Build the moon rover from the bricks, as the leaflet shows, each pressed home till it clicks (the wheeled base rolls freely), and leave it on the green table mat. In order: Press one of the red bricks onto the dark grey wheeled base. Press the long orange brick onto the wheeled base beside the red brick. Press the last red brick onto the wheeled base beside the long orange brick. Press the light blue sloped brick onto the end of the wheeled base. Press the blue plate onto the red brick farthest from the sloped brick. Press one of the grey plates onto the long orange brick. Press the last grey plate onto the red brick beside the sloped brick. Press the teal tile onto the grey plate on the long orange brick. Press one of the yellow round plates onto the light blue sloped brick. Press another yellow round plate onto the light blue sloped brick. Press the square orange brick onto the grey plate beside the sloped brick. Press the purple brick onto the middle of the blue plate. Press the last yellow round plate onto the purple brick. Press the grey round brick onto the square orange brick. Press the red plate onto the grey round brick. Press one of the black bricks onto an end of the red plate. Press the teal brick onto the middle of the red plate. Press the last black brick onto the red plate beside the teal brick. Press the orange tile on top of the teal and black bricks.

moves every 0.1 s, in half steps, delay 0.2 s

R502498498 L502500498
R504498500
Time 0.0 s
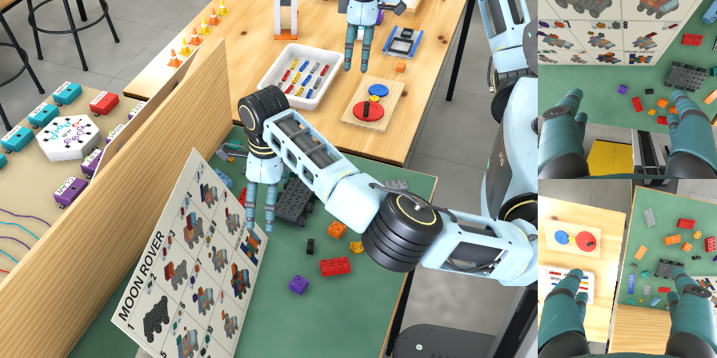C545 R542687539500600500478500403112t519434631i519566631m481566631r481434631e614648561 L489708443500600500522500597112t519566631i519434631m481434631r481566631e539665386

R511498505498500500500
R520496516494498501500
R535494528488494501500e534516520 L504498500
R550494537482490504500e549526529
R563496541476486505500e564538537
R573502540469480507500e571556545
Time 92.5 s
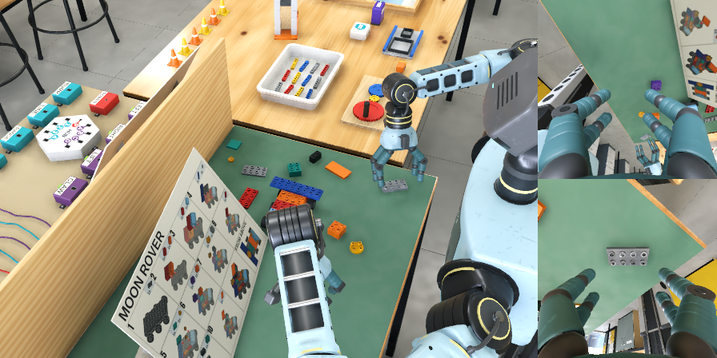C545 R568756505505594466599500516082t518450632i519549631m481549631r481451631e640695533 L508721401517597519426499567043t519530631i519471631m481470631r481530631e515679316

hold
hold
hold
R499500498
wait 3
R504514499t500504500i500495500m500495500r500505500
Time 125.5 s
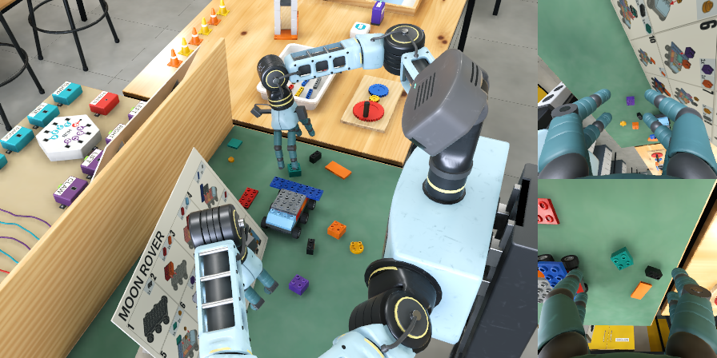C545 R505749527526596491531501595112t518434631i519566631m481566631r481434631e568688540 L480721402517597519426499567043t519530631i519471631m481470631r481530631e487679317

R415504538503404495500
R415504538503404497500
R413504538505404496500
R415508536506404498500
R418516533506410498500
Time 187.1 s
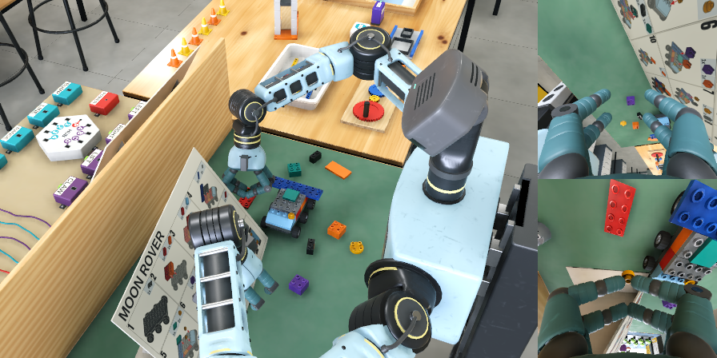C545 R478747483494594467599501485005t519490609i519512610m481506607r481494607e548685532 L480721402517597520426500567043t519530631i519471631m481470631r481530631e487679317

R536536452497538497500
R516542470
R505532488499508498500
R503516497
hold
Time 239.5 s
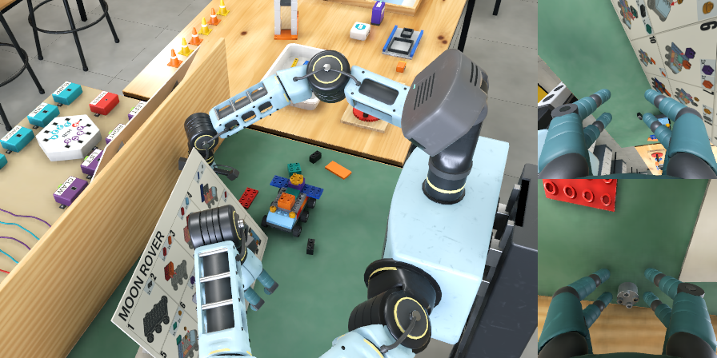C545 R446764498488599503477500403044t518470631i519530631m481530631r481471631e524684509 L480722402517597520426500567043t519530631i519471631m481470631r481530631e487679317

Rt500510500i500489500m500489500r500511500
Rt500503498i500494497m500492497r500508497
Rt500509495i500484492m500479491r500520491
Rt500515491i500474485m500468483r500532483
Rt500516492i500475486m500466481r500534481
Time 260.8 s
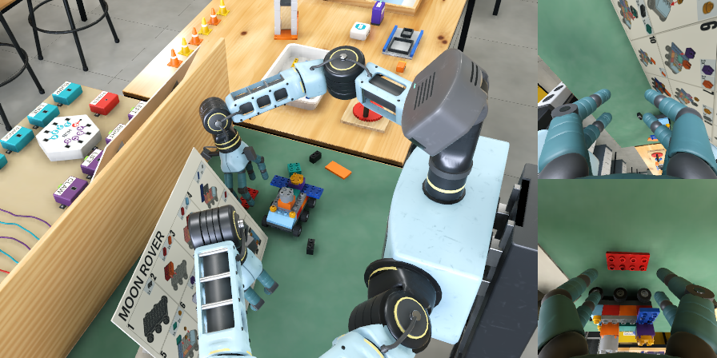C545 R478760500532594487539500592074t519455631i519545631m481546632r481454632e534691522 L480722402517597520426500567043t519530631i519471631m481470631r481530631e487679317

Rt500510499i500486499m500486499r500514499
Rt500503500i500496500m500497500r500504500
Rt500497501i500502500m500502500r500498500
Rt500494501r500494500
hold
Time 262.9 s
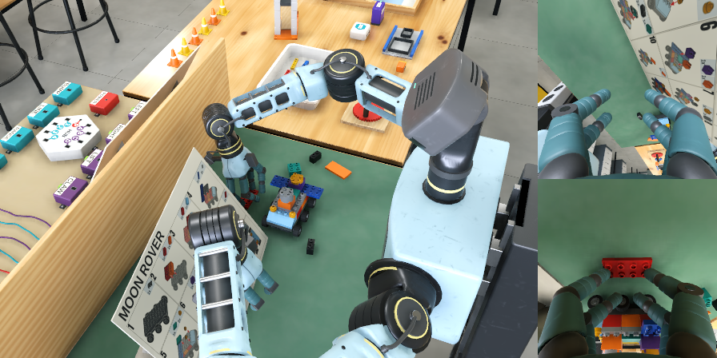C545 R478763500532594486541500591043t519471631i519530631m481515628r481485628e534693522 L480722402517597520426500567043t519530631i519471631m481470631r481530631e487679317

Rt500514496i500480494m500495498r500504498
Rt500515496i500478494m500496498r500504498
Ri500477493m500496498r500504498
R502486499t500516496i500475493m500496499r500504499
R502466499t500517496i500474492m500496499r500504499
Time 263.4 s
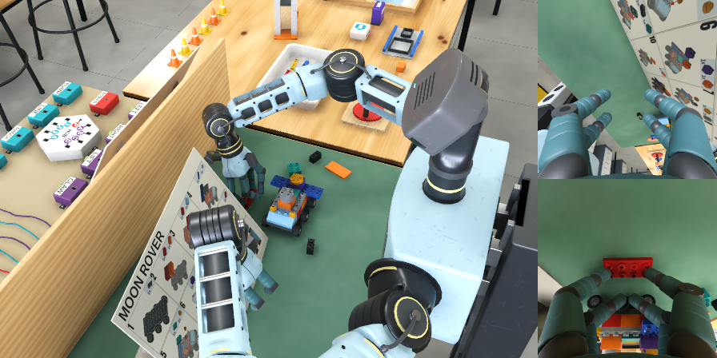C545 R478763500532594486541500591042t519471631i519530631m481509626r481492626e534693522 L480722402517597520426500567043t519530631i519471631m481470631r481530631e487679317

R505440496500506500500t500518495i500472491m500496498r500504498
R512420492500516500500i500471491m500495498r500505498
R522414481500536500500t500519494i500470490m500494497r500506497
R531418472500560500500t500520494i500469489m500493497r500507497
R539426463500578500500t500521493i500467488m500492496r500508496e557464537
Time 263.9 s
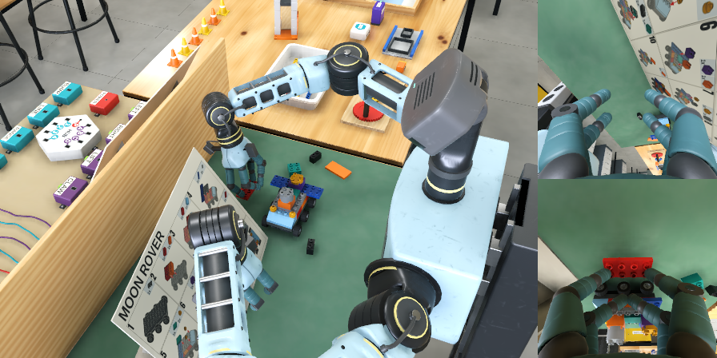C545 R479753499530594484546500589042t519471631i519530631m481507625r481494625e536689524 L480722402517597520426500567043t519530631i519471631m481470631r481530631e487679317

R543432460499586498500e563466538
R544434458498590499500t500523493i500465487m500490495r500509495e567466535
R542434458498590499500t500523492i500464486m500489494r500510494
R542434458498590499500t500524492i500463485r500511494
R543434460498590499500t500525491i500461484m500488493r500512493
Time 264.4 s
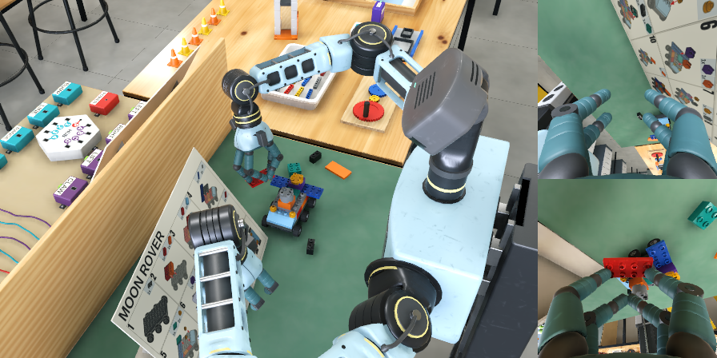C545 R487737490515594470589500545042t519472631i519530631m481506625r481494625e551680533 L480722402517597520426500567043t519530631i519471631m481470631r481530631e487679317

R541436461498590499500t500526491i500460483m500487492r500513492
R541436463498590499500
R538454466498584499500
R535486471498574499500
R525524478498554499500
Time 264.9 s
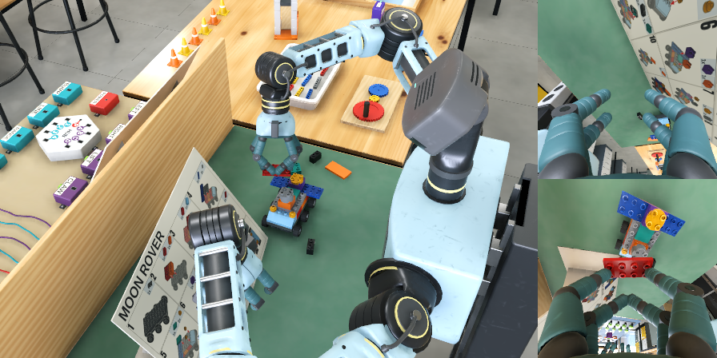C545 R495724482493594467598501483042t519472631i519530631m481506625r481495625e565676537 L480721402517597520426500567043t519530631i519471631m481470631r481530631e487679317

R515556487e514512506
R507566496499512498500e501512504
R504562499
R502544499
R502524499
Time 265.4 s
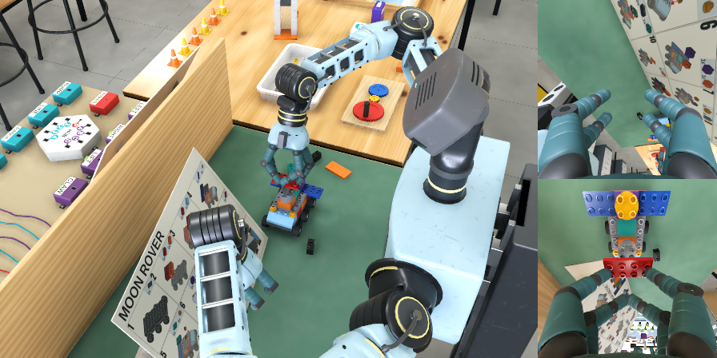C545 R497732480486594468592500460042t519472631i519530631m481506625r481495625e569677538 L480721402517597520426500567043t519530631i519471631m481470631r481530631e487679317

hold
hold
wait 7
R502502499
R502504499500498500500
R502506499
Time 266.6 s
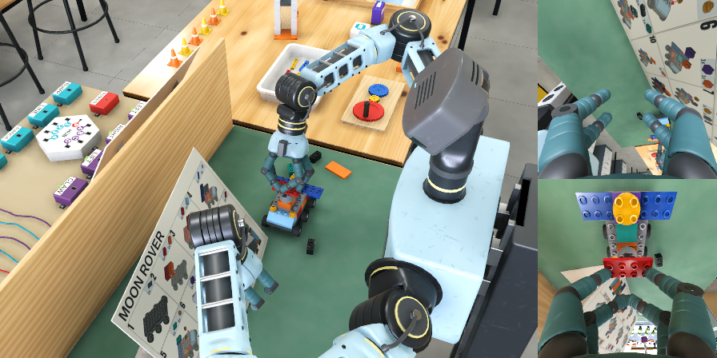C545 R497736480487594469592500460042t519472631i519530631m481506625r481495625e569678538 L480721402517597520426500567043t519530631i519471631m481470631r481530631e487679317

R502506499
R502506499
R502506499
R502508499
R502508499
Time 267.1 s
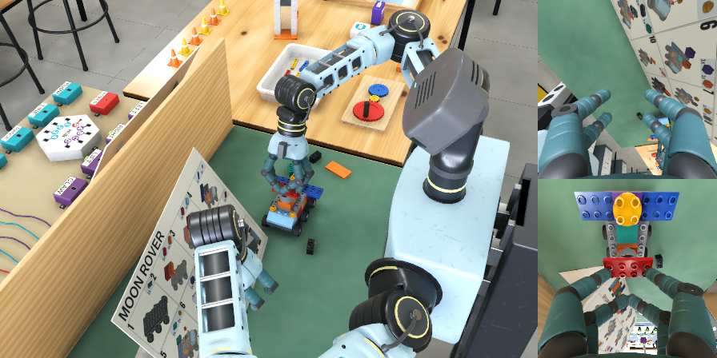C545 R497738480487594468592499461042t519472631i519530631m481506625r481495625e568679539 L480721402517597520426500567043t519530631i519471631m481470631r481530631e487679317

R502510499
R502512499
R501514498
R501516498
R501512498497500497500
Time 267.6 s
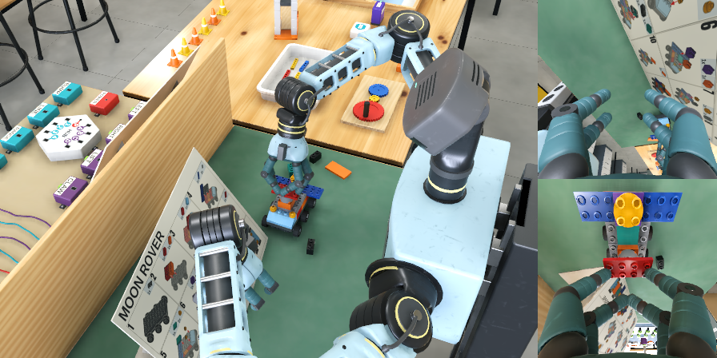C545 R497739480487594469592500460042t519472631i519530631m481506625r481495625e568679539 L480721402517597520426499567043t519530631i519471631m481470631r481530631e487679317

R502512499496500495500
hold
hold
R504506501500500500500
R504500501501500504500
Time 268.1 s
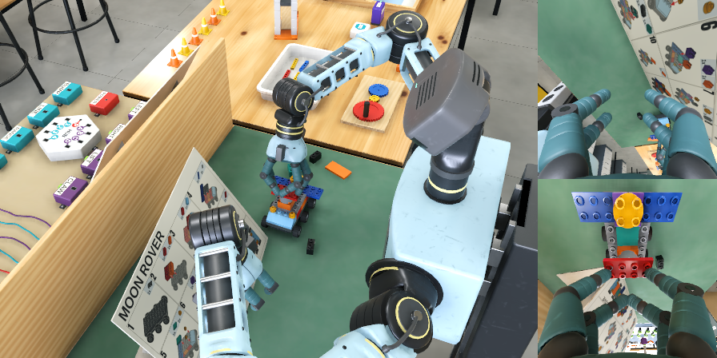C545 R497739480489594468592498460042t518472631i519531631m481506625r481495625e567679538 L480722402517597520426499567043t519530631i519471631m481470631r481530631e487679317

R504498501
hold
hold
hold
hold
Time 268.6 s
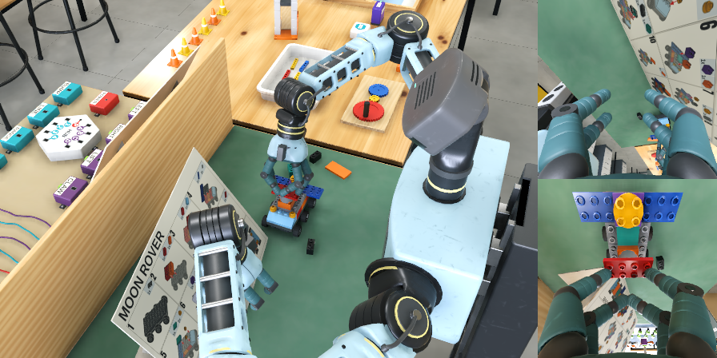C545 R497739480487594469592499460042t519472631i519531631m481506625r481495625e568680539 L480722402517597520426500567043t519530631i519471631m481470631r481530631e487679317

hold
hold
hold
R503498497t500523493i500463486m500490495r500510495
R503496497t500509498i500481495m500508503r500492503
R501494498t500492500i500503499m500529506r500471506
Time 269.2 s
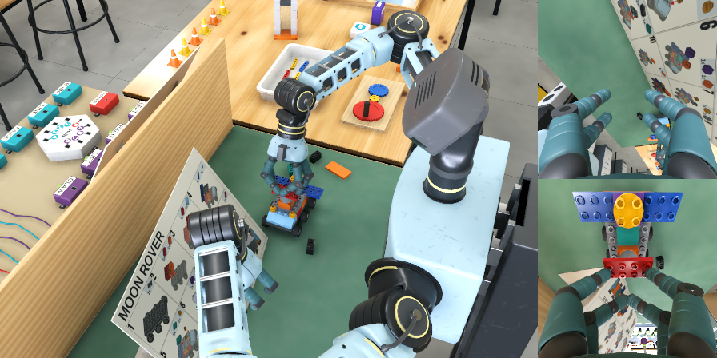C545 R497739480487594468592499460042t519472631i519531631m481506625r481495625e568680539 L480721402517597520426500567043t519530631i519471631m481470631r481530631e487679317

R502492499t500486501i500511500m500536506r500464506
R502490499t500485501i500514500
R502486499t500491500i500511500
R504470499500498500500t500498500i500505500
R505456496500490500500i500501500
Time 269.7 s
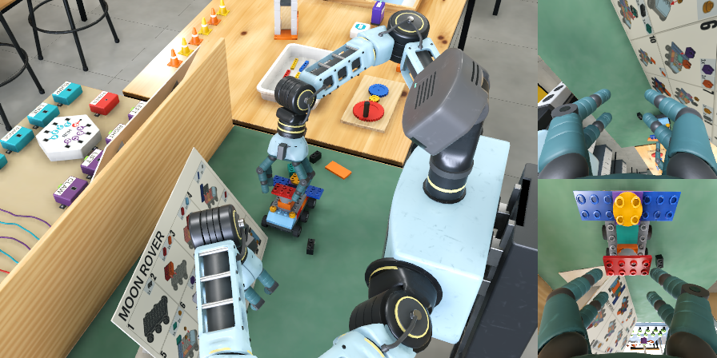C545 R497738480487594468592499460065t518458632i519540631m481538632r481462631e568679539 L480721402517597520426500567043t519530631i519471631m481470631r481530631e487679317

R512462484500468500500
R521482473500442500500
R529508464500422500500e466498491
R534524461498414501500
R534532461498412501500
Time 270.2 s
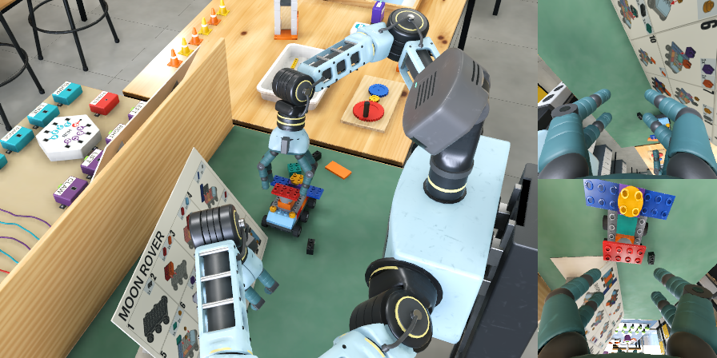C545 R499732477494594467598499480068t518458631i519542631m481542631r481458631e567678538 L480721402517597520426500567043t519530631i519471631m481470631r481530631e487679317

R535534463500412500500
R533534465500412500500
R533534465500412500500
R533534465498412501500e443508475
R532534466498412501500
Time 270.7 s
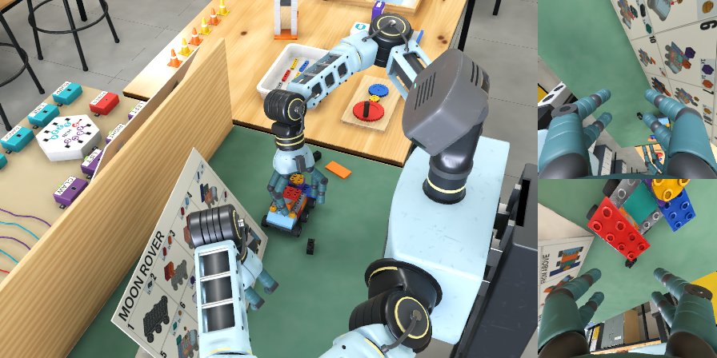C545 R507739468517594471587500549068t518458631i519542631m481542631r481458631e555680535 L480721402517597520426500567043t519530631i519471631m481470631r481530631e487679317

R532534468498412501500
R531536470500414500500
R529540473500416500500
R526544474500424500500
R518548482498444501500
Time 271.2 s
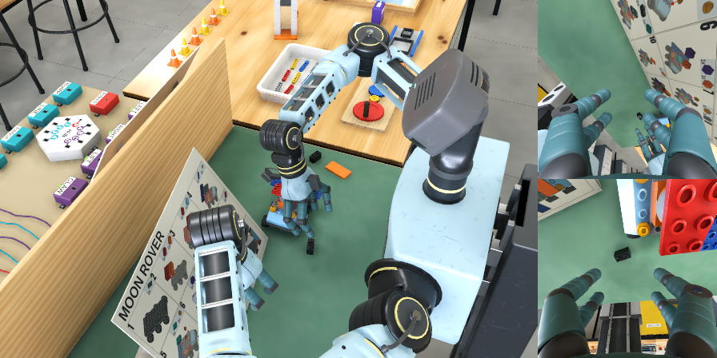C545 R514747462531594486541500591068t518458631i519542631m481542631r481458631e543682529 L480721402517597520426500567043t519530631i519471631m481470631r481530631e487679317

R512546490498468501500e473516481
R507532496
R504516499
R502504501501500502500
hold
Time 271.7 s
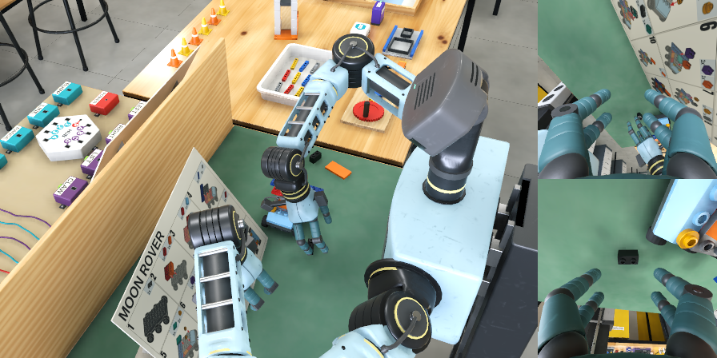C545 R516755460534594494517500599068t518458631i519542631m481542631r481458631e538685525 L480722402517597520426500567043t519530631i519471631m481470631r481530631e487679317

hold
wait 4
R502516501500502500500t500511500i500488500m500489500r500511500
R502532501
R502542501t500510500i500489500m500489500r500511500
R504538501t500506498i500490498m500489498r500511498
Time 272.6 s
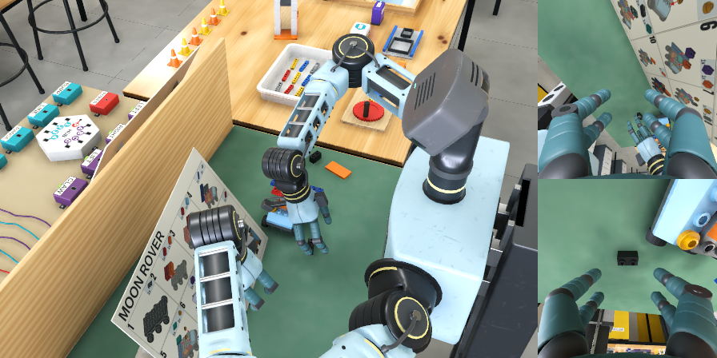C545 R516756460534594494517500599064t518460632i519540631m481541631r481460631e538685525 L480722402517597520426500567043t519530631i519471631m481470631r481530631e487679317

R504526501t500502500i500498500m500497500r500503500
hold
hold
R502500499i500501500m500501500r500499500
hold
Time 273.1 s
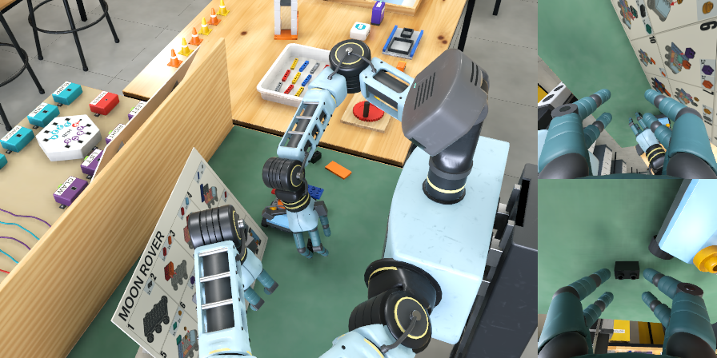C545 R516763460534594494518500598042t518470631i519529631m481529631r481471631e537689525 L480722402517597520426500567043t519530631i519471631m481470631r481530631e487679317

hold
Rt500513500i500488500m500488500r500512500
hold
Rt500513499i500488500m500488500r500512500
Rt500501499i500500499m500494500r500506500
Rt500504499i500496499m500498500r500501500
Rt500511496i500484494m500488495r500511495
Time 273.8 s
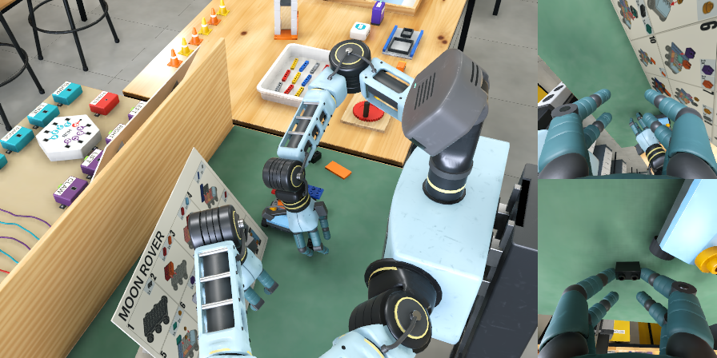C545 R516763460534594494518500598027t518479632i519523632m481518631r481482631e537688525 L480722402517597520426500567043t519530631i519471631m481470631r481530631e487679317

Rt500519493i500471489m500478489r500522489
Rt500523490i500464483m500472484r500528484
Rm500481489r500520489
Rt500523490
hold
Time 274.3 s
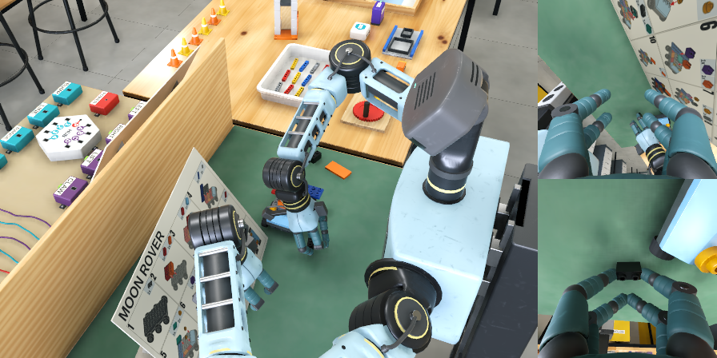C545 R516763460534594494518500598025t518481631i519523631m481505626r481495626e537689525 L480722402517597520426500567043t519530631i519471631m481470631r481530631e487679317

hold
R502478501
R502452501
R502424501
R502406501
R497396505500502500500
R490394515499506498500e520454504
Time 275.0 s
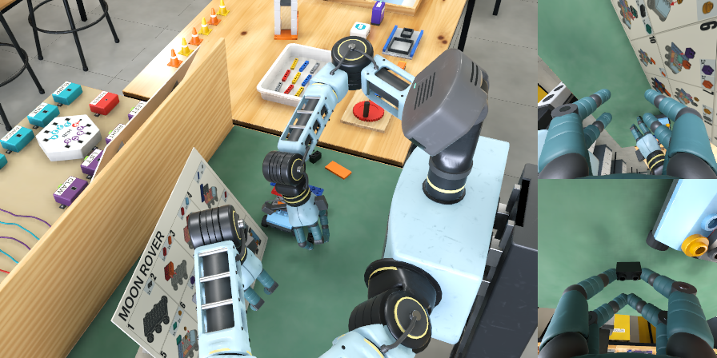C545 R516756460533594494518500598025t518481631i519523631m481505626r481495626e538686525 L480722402517597520426500567043t519530631i519471631m481470631r481530631e487679317

R471406538499512498500
R453422560499518498500
R438440581499522498500
R431454591502526499500
R432472593502526499500
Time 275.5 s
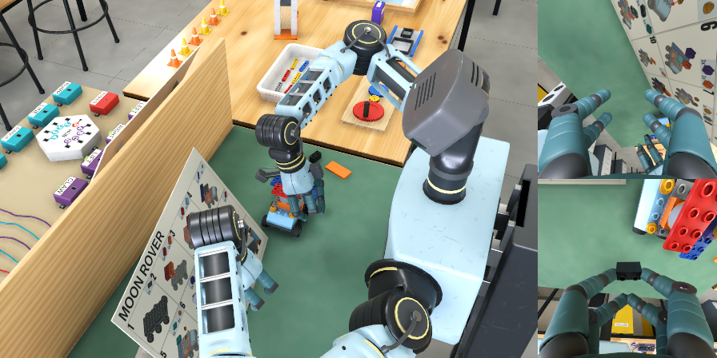C545 R510735466533594491525501597025t518481631i519523631m481505626r481495626e544677528 L480722402517597520426499567043t519530631i519471631m481470631r481530631e487679317

R437490583502524499500
R457512559
R476528532502508501500
R493526512
R499516504501502502500
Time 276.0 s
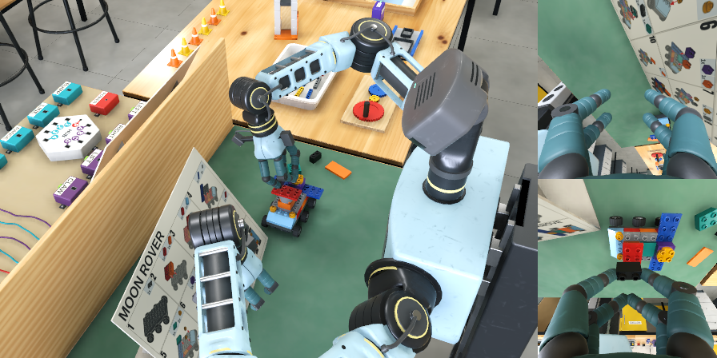C545 R498732483532594486539500592025t518481631i519523631m481505626r481495626e546679529 L480722402517597520426499567043t519530631i519471631m481470631r481530631e487679317

hold
hold
R502500499
hold
hold
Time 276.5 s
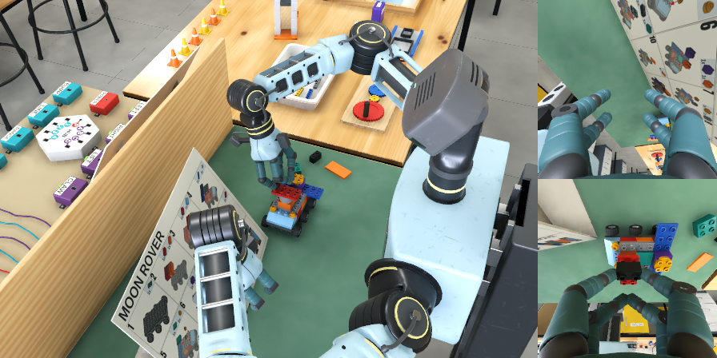C545 R497735484531594486541500591025t518481631i519523631m481505626r481495626e546680530 L480721402517597520426500567043t519530631i519471631m481470631r481530631e487679317

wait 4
R504502499502500499500
R504504499504500499500
R504506501
R502506501
R502506501
R502506499e497494497
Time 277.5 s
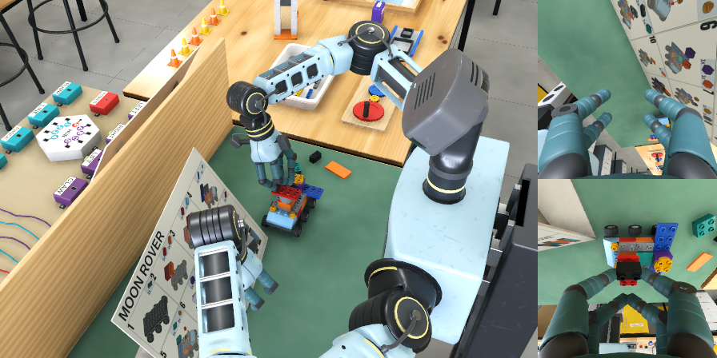C545 R497735484532594487541499591025t518481631i519523631m481505626r481495626e545680529 L480722402517597520426500567043t519530631i519471631m481470631r481530631e487679317

R502508499e497494497
R502508499e495500497
R504512499e495502497
R504512499e496508499
Rt500522491
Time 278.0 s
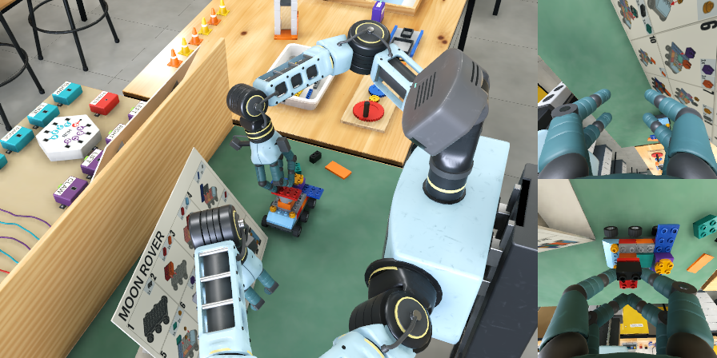C545 R497737483532594487540499591025t518482631i519523631m481505626r481495626e545679529 L480721402517597520426499567043t519530631i519471631m481470631r481530631e487679317

hold
R504504501
R504500501
hold
hold
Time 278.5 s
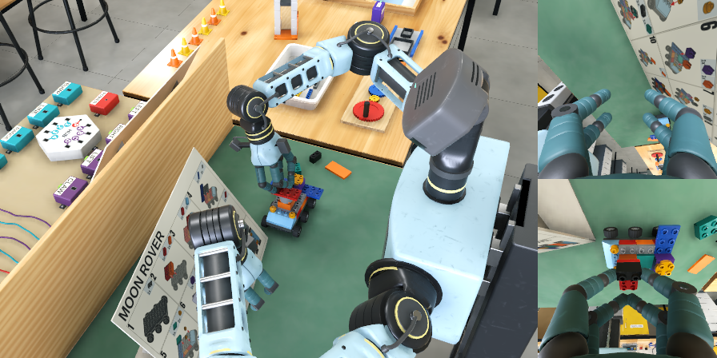C545 R497737483532594488540498591025t518482631i519523631m481505626r481495626e545680529 L480722402517597520426499567043t519530631i519471631m481470631r481530631e487679317

R504500501
hold
hold
hold
hold
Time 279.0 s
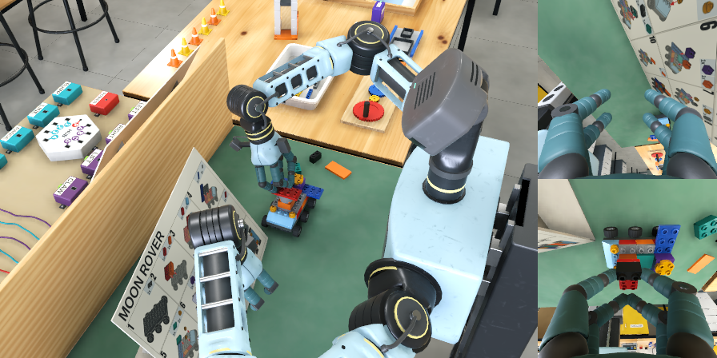C545 R497737484532594488540498591025t518481631i519523631m481505626r481495626e545680529 L480722402517597520426500567043t519530631i519471631m481470631r481530631e487679317

Rt500518493i500471487m500486492r500513492
R502500499t500507498i500488497m500495498r500505498
R502498499t500499500i500501500m500501500r500499500
R502494499t500497500i500503500m500503500r500497500
R504478499t500495500i500505500m500505500r500496500
R503456503500502500500t500485500i500515500m500520503r500479503
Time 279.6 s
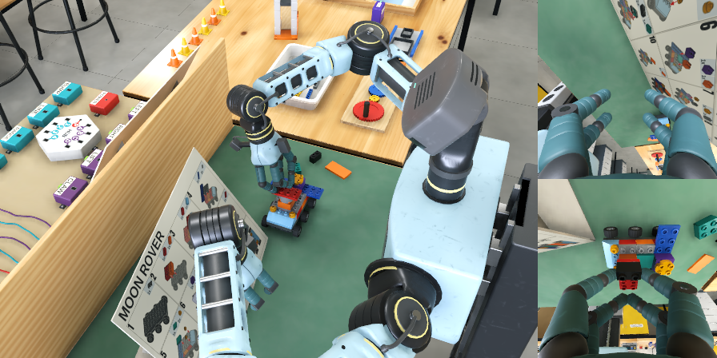C545 R497737483532594488540498591027t518480631i519524632m481506627r481494627e545680529 L480722402517597520426500567043t519530631i519471631m481470631r481530631e487679317

R507442517500514500500t500485500m500524504r500475504
R513442536500530500500i500507499m500522503r500478503
R519470565500552500500t500496500m500514502r500486502
R526504588500570500500
R529530606500584500500
